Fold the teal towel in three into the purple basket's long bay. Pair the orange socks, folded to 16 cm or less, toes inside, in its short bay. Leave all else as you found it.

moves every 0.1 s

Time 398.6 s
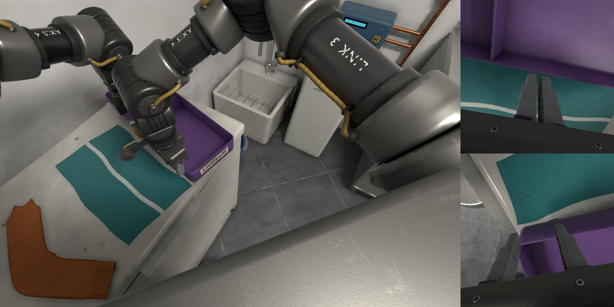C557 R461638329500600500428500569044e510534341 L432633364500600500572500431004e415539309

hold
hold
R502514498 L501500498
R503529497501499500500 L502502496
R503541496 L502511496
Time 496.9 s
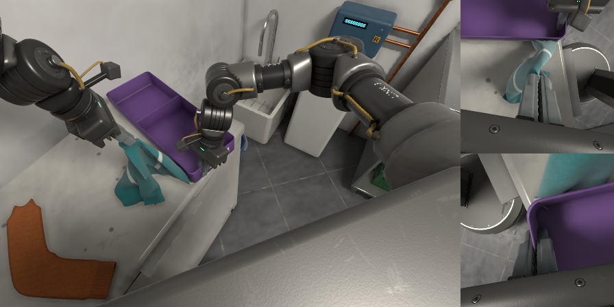C557 R478653332477594475427500569003e553572353 L443602327527595515556497417002e381508281

L497495500
L498494499
L498494499
L498494499
L497493500
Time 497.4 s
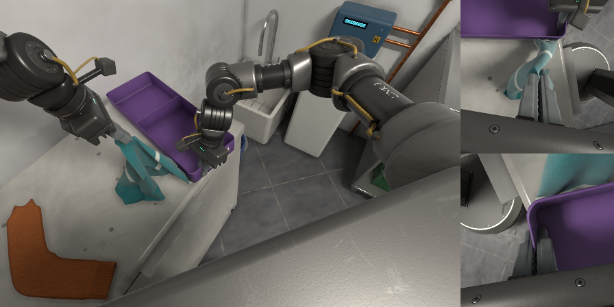C557 R478653332477594475428500569003e553572353 L442600326527595515556498417002e380506280

L497493500
L497493500
L497494500
L497494500
L498494500
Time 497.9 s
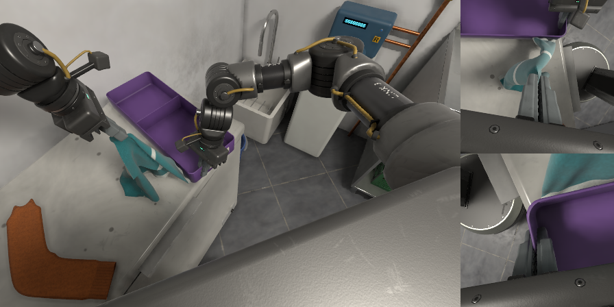C557 R478653332477594475428500569003e553572353 L441597326527595515556497417002e379505278

L498493500
L497493500e502493496
L497493500
L497493499
L497493499
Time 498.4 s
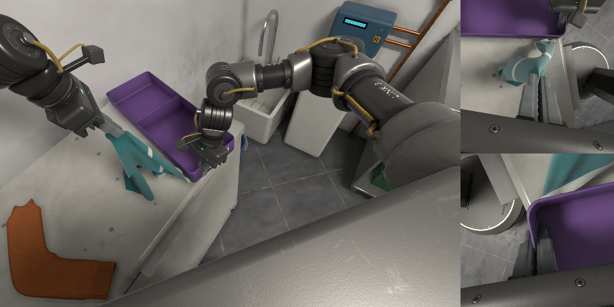C557 R478652332476594475428500569003e553572353 L440594326527595515556497417002e379503276

L497492499
L497492500
L497492500
L497492500
L496491500
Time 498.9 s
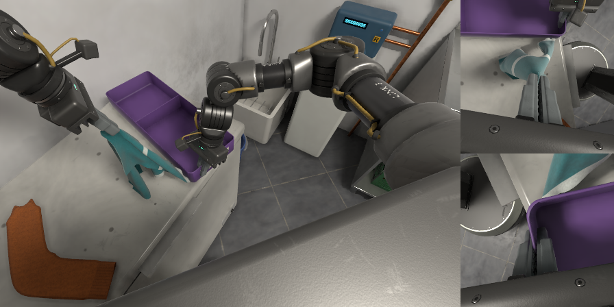C557 R478652332475593474428500569003e553572353 L439592326527595515556497417002e378501275

L496491500
L496491500
R503503500 L496490500
L496490500
L497491499
